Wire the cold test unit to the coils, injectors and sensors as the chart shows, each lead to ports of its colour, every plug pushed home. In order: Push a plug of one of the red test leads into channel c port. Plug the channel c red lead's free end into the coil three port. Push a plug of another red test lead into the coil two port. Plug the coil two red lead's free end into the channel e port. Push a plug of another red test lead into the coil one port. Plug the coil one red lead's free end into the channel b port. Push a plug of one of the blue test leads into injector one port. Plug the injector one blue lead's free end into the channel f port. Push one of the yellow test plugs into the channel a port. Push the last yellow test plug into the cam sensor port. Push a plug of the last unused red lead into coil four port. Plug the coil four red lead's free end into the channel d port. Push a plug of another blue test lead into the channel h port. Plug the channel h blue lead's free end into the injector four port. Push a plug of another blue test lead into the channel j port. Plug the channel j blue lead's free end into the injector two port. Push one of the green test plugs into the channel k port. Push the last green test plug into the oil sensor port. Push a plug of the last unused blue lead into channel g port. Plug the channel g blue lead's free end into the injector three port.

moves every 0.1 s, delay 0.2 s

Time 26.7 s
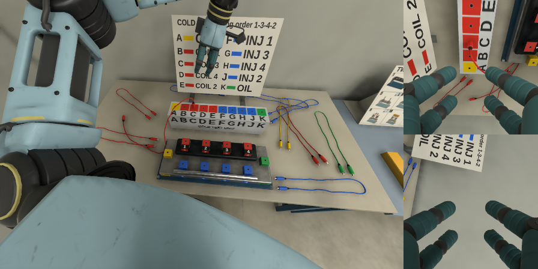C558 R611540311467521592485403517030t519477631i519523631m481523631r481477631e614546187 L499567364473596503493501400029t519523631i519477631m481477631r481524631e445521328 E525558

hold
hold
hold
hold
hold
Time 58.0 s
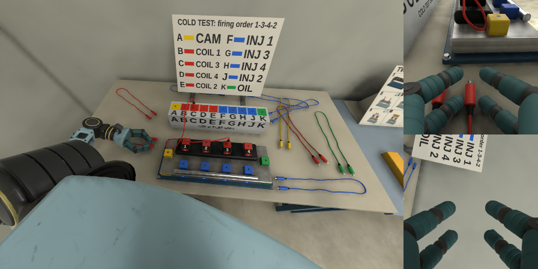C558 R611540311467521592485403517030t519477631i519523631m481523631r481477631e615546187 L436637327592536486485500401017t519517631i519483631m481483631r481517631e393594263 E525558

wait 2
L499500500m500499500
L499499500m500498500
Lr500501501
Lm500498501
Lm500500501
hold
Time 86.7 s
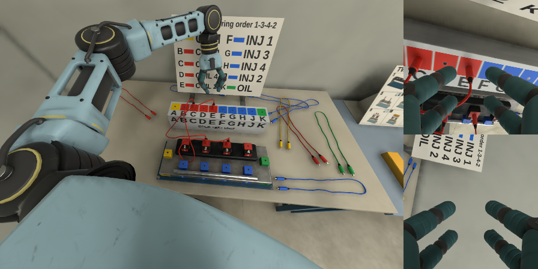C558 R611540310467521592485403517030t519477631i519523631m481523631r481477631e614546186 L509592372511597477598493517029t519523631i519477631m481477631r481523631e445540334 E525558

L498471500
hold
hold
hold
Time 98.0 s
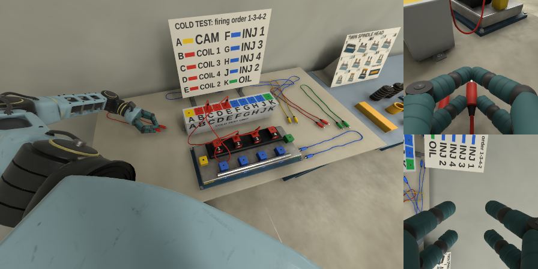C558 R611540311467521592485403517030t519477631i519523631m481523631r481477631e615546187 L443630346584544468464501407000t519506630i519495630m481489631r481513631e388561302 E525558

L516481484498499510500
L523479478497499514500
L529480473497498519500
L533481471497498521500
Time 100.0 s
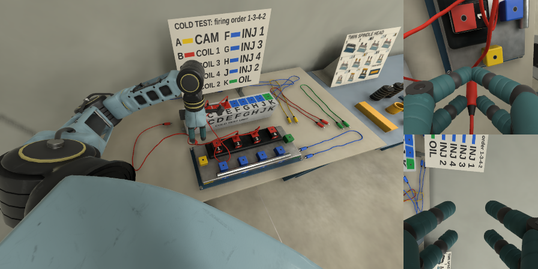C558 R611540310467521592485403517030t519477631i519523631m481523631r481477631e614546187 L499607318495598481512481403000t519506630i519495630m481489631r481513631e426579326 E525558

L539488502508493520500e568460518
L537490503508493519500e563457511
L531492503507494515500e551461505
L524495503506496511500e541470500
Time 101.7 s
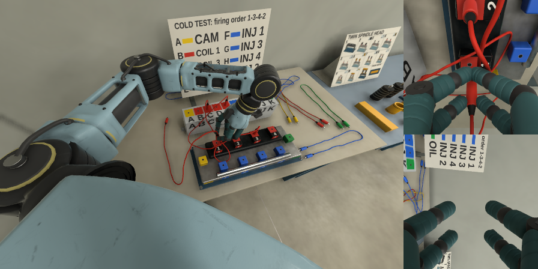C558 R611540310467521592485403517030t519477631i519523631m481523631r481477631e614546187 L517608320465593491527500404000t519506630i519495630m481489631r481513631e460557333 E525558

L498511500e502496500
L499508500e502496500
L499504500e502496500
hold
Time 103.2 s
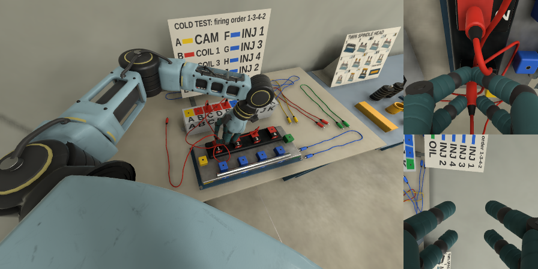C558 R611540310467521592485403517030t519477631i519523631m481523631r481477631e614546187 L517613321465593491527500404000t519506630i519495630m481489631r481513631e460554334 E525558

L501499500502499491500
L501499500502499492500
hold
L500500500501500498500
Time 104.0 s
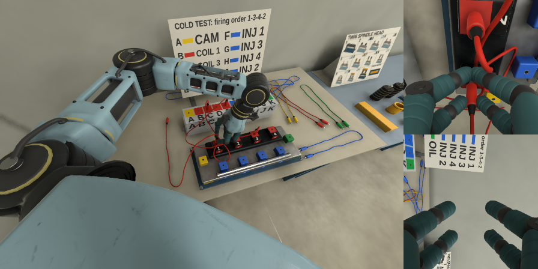C558 R611540310467521592485403517030t519477631i519523631m481523631r481477631e614546187 L518613321473596493528500404000t519506630i519495630m481489631r481513631e456554334 E525558

Lt500484491i500525483m500528484r500472484
Lt500475484i500536470m500539471r500460472
L499501500t500474482i500537468m500540469r500459469
Li500537468
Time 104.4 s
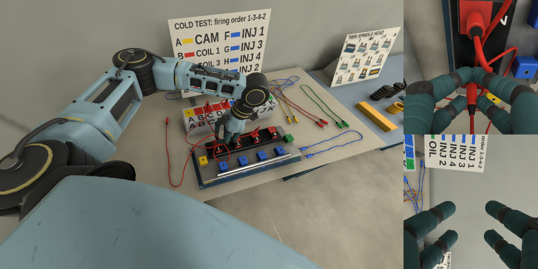C558 R611540310467521592485403517030t519477631i519523631m481523631r481477631e614546187 L518613321473596493528500404000t519506630i519496630m481490630r481513630e456554334 E525558

L499502500
L499503499
L499506499
L499508500
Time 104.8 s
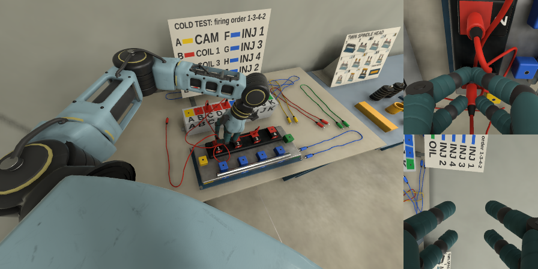C558 R611540310467521592485403517030t519477631i519523631m481523631r481477631e614546187 L518614321473596493528500404000t519505629i519496630m481490630r481512630e456554334 E525558

L498511500
L498512500
L498511500r500460470
hold
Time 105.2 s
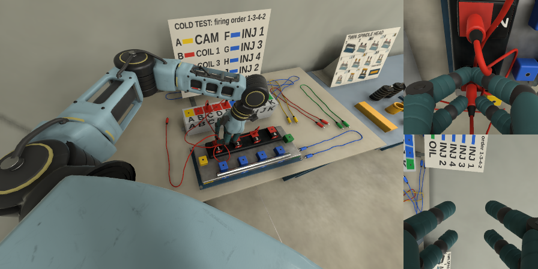C558 R611540311467521592485403517030t519477631i519523631m481523631r481477631e614546187 L518616321473596493528501404000t519505629i519496630m481490630r481512630e457555334 E525558

hold
hold
L498501500
L498496499
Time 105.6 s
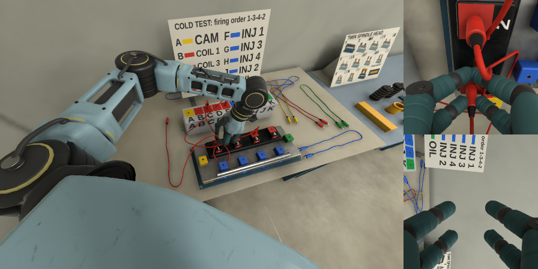C558 R611540311467521592485403517030t519477631i519523631m481523631r481477631e614546187 L518616322472596493528501404000t519505629i519496630m481490630r481512630e457556335 E525558

L498495499
hold
hold
hold
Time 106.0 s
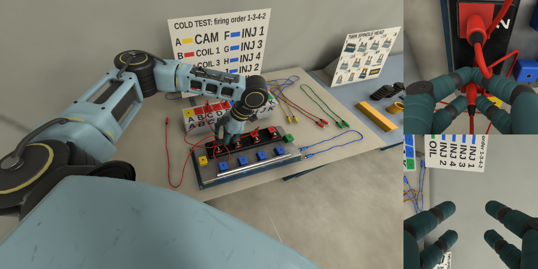C558 R611540310467521592485403517030t519477631i519523631m481523631r481477631e614546186 L517615321473596492528500404000t519505629i519496630m481490630r481512630e456555334 E525558

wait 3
Lt500482488i500530477m500533477r500466478
Lt500499497i500508493m500512493r500486493
Lt500515502i500486501m500492500r500506500
Lt500517503i500481502m500487501r500511501
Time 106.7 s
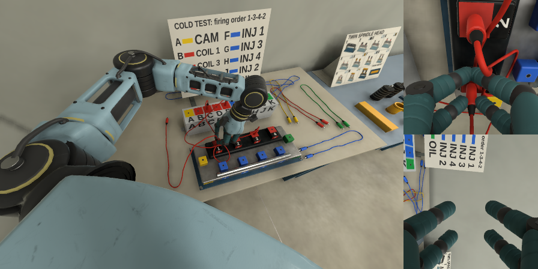C558 R611540310467521592485403517030t519477631i519523631m481523631r481477631e614546186 L517615321474596493528500404000t519506629i519496630m481490630r481513630e456555334 E525558

Lt500518503m500486501r500512501
Lt500513501m500491501r500508501
L498501500t500509500m500497500r500503500
L499500500t500505500
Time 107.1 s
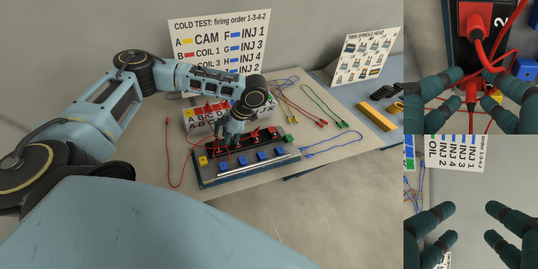C558 R611540310467521592485403517030t519477631i519523631m481523631r481477631e614546187 L518614321474596493528500404027t519523631i519480631m481478631r481522631e456555334 E525558

L502492501t500501500r500499500
L507480502t500499500
Re501501501 L510465503t500496500e511478498
L511453504501499500500t500495500e513464497
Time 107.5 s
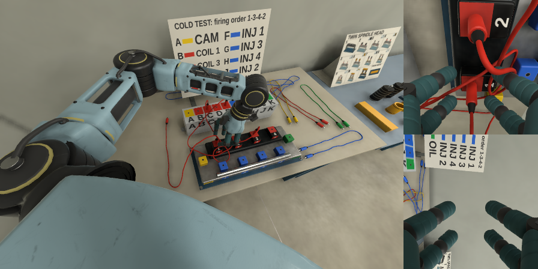C558 R611540310467521592485403517030t519477631i519523631m481523631r481477631e614546186 L518613321473596493528500404035t519529631i519478631m481476631r481523631e457554334 E525558

L506451506503498500500t500495500e508456496
L498455508506496500500e500459496
L490466513510493499500e491468497
L483478518515490499500
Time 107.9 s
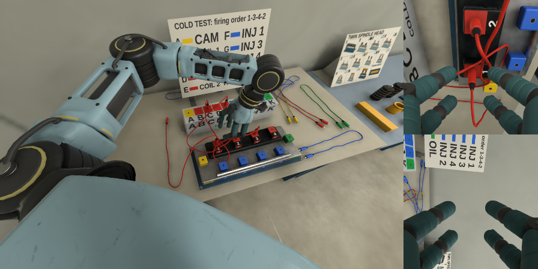C558 R611540310467521592485403517030t519477631i519523631m481523631r481477631e614546187 L521599323473596494529502404030t519524631i519477631m481477631r481523631e459541333 E525558

L480489521518488498500
L478495523519486498500
L478497524520486497500
L477497524520486496500
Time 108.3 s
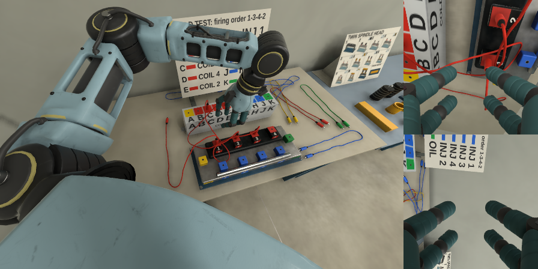C558 R611539310467521592485403517030t519477631i519523631m481523631r481477631e614546187 L517591329475597508540517410029t519523631i519477631m481477631r481523631e453535333 E525558

L476497524520487495500
L476498524520487494500
L475498524520487493500
L476498524520487492500
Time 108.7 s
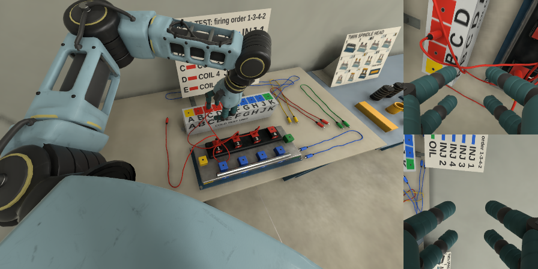C558 R611539310467521592485403517030t519477631i519523631m481523631r481477631e614546187 L509591338477594526555534424029t519523631i519477631m481477631r481523631e445533333 E525558

L475498524519487492500
L475498524519488491500e473498496
L474499525519488490500e472500495
L473501525519489489500
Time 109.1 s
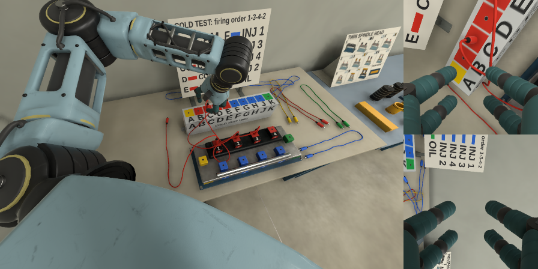C558 R611539310467521592485403517030t519477631i519523631m481523631r481477631e614546187 L502590347481588543569544443029t519523631i519477631m481477631r481523631e435532332 E525558

L472503525519489489500
L471505525519489488500
L470508526519490487500
L469512526518491486500
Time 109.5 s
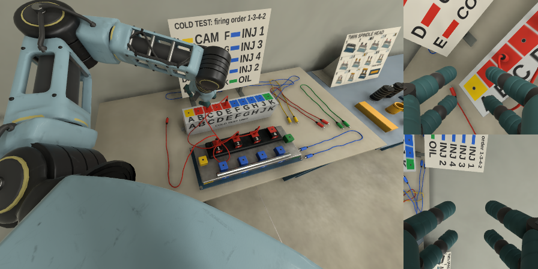C558 R611539310467521592485403517030t519477631i519523631m481523631r481477631e614546187 L493590356485579560581544462029t519523631i519477631m481477631r481523631e425534330 E525558

L468516527518491486500
L467520527518492485500e461540485
Re502501501 L467522525517493485500e460552480
L466523522515494486500e459558473
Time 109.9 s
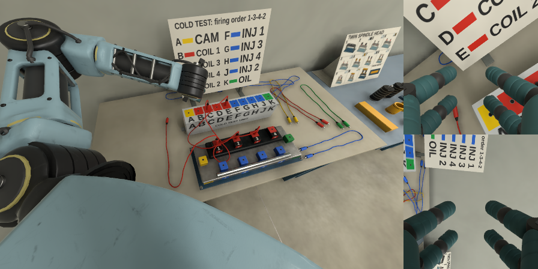C558 R611539310467521592485403517030t519477631i519523631m481523631r481477631e614546187 L483594366489567574591536481029t519523631i519477631m481477631r481523631e413542326 E525558

L466522518514494488500e463554469
L468519512512495490500e469546467
L471517506511496491500e474539466
L474515502509497492500e477535465
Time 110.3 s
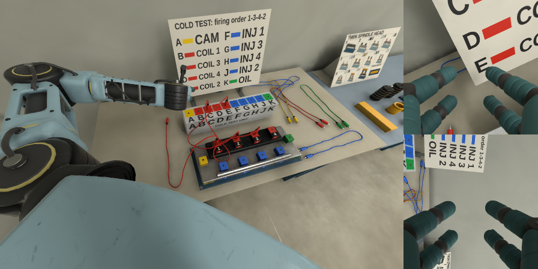C558 R611540310467521592485403517030t519477631i519523631m481523631r481477631e615547187 L474602374494556583597522492029t519523631i519477631m481477631r481523631e401561317 E525558

L475515500509498493500e480533463
L476518495508498493500e482534459
L476521490507498494500e484536454
L475523486507498494500e487536448
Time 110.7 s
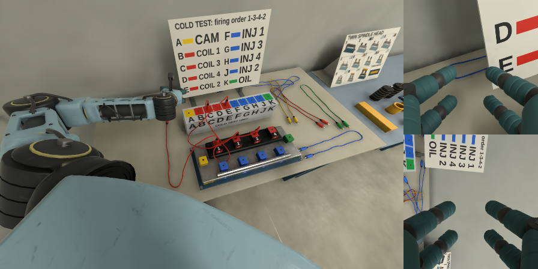C558 R611540311467521592485403517030t519477631i519523631m481523631r481477631e615547187 L466607375497548588599513497029t519523631i519477631m481477631r481523631e393572305 E525558

L474528482507497494500e491539440
L474537477507497494500e497543428
L476543474506497495500e505543422
L480542476505498496500e512538427
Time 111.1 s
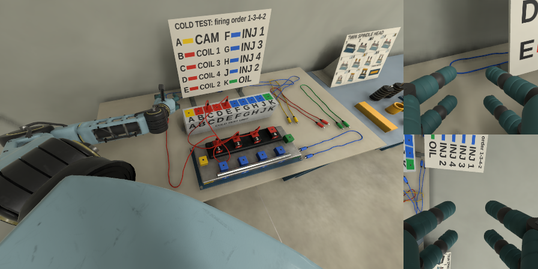C558 R611540311467521592485403517030t519477631i519523631m481523631r481477631e615547187 L459615371499541591600505499029t519523631i519477631m481477631r481523631e389584287 E525558

L486533481e514527444
L492520489e511516467
Le506507485
hold
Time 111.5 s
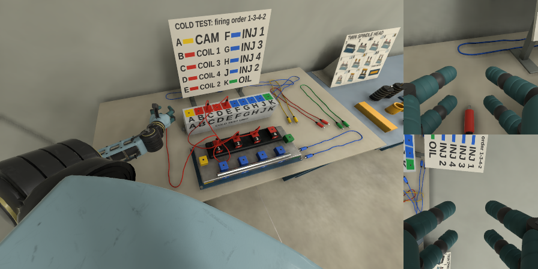C558 R611540311467521592485403517030t519477631i519523631m481523631r481477631e615547188 L453627364499536593600500500029t519523631i519477631m481477631r481523631e393594267 E525558

hold
L499500499
L499501499t500495500i500505500m500505500r500495500
L500507497
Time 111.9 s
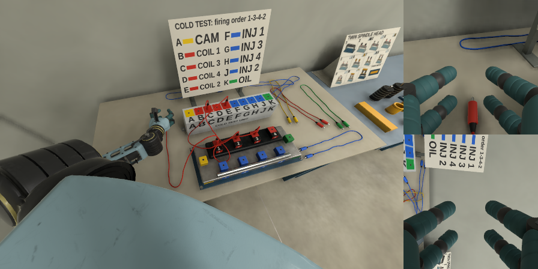C558 R611540311467521592485403517030t519477631i519523631m481523631r481477631e615547187 L452629363499536593600500501029t519523631i519477631m481477631r481523631e393595265 E525558

L501515494500500499500t500498500i500501500m500502500r500498500e508509488
L502520494t500493498i500510497m500510497r500490497e512512484
L501522494t500499500i500501500m500502500r500499500e514513483
L501517496e513511485
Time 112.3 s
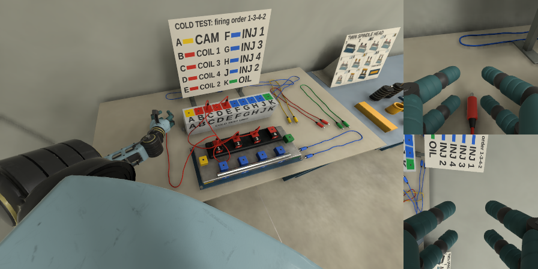C558 R611540311467521592485403517030t519477631i519523631m481523631r481477631e615547187 L453633362499536593600500501020t519518631i519482631m481481631r481518631e396597263 E525558

L500512498e511509488
L499506499e507506492
Le503503496
Lm500499500
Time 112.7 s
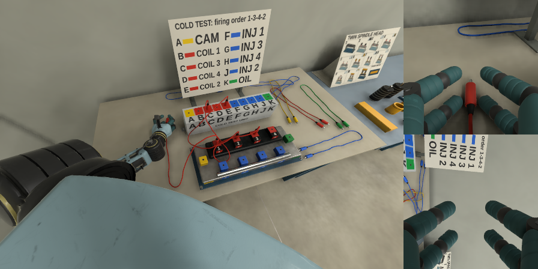C558 R611540311467521592485403517030t519477631i519523631m481523631r481477631e615547187 L453637362499536593600500501019t519518631i519483631m481483631r481517631e399601258 E525558

hold
Lm500498501r500501500
hold
Lt500495500i500505500m500504501r500495500
Lm500504500
Lt500494500i500505500m500505500
